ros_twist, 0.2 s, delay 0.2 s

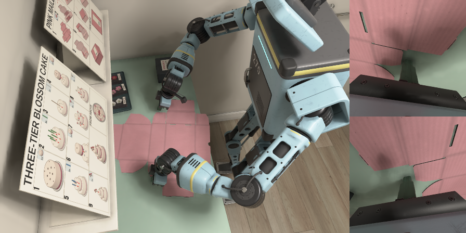R 488 -122 15, 34 -5 -94, 15 99 0, 0. L 540 256 15, 34 -5 -94, 15 99 0, 0. Base. Camera 492 732 1184, -5 -56 -83, -99 10 0

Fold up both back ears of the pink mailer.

right_twist: {linear: {x: 0.005, y: 0.020, z: 0.008}, angular: {x: 0.00, y: 0.00, z: 0.00}}
right_gripper: {position: 0.000}
left_twist: {linear: {x: -0.005, y: -0.021, z: 0.005}, angular: {x: 0.00, y: 0.00, z: 0.00}}
left_gripper: {position: 0.000}
cmd_vel: {linear: {x: 0.000, y: 0.000}, angular: {z: 0.00}}
